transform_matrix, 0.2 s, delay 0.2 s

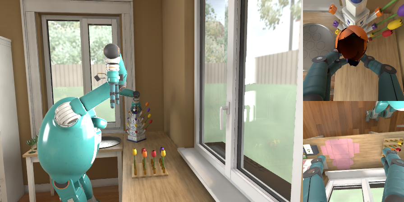R 288 -418 557, 0 0 -100, 0 100 0, 126, tips 0 -75 146, 12 74 147, -12 74 147. L 414 683 335, -2 57 -82, 100 0 -3, 23, tips 0 22 145, 12 -20 146, -12 -16 146. Base. Camera 366 -1341 656, 10 99 -10, 99 -11 -2
right matrix: -1.000 0.000 0.001 0.288 0.000 1.000 -0.001 -0.418 -0.001 -0.001 -1.000 0.557; gripper: 0.126; thumb: 0.000 -0.075 0.146; index: 0.012 0.074 0.147; middle: -0.012 0.074 0.147
left matrix: 0.013 1.000 -0.025 0.414 0.824 0.003 0.567 0.683 0.567 -0.028 -0.823 0.335; gripper: 0.023; thumb: 0.000 0.022 0.145; index: 0.012 -0.020 0.146; middle: -0.012 -0.016 0.146
base: 0.000 0.000 0.000

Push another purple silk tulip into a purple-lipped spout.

right matrix: -1.000 0.001 0.002 0.288 0.001 1.000 -0.002 -0.418 -0.002 -0.002 -1.000 0.557
left matrix: 0.011 1.000 -0.028 0.414 0.824 0.007 0.567 0.686 0.567 -0.029 -0.823 0.333; gripper: 0.024; thumb: 0.000 0.024 0.145; index: 0.012 -0.021 0.146; middle: -0.012 -0.018 0.146
